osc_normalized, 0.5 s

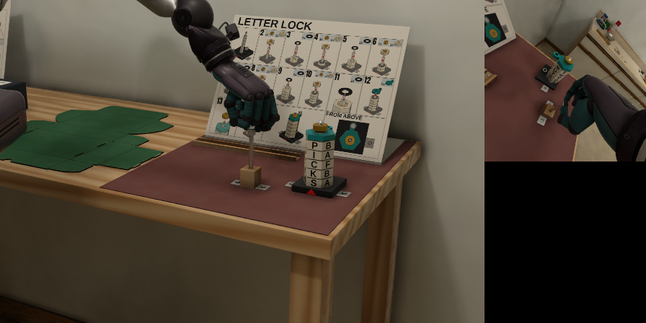R 194 -499 104, 0 -1 -100, -42 -91 0, 3, tips 18 33 106, 18 58 108, 7 44 68, -10 41 61, -21 40 55. Base. Camera -1031 -537 465, 95 4 -32, 5 -100 1

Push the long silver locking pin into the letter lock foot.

[-0.002, 0.000, 0.071, 0.000, 0.000, 0.000, 1.00, 0.001, 0.025, -0.012, 0.004, -0.021, -0.017, 0.000, 0.006, -0.005, 0.000, 0.000, 0.000, -0.004, 0.005, -0.013, 0.000, 0.000, 0.000]
